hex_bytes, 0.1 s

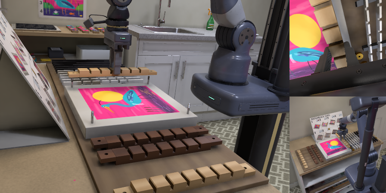R -75 225 865, 1 100 0, -41 0 91, 29. Base. Camera 329, 3 34 94, 100 -9 0

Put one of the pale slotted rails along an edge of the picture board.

7FF826810800800800FC9800800800
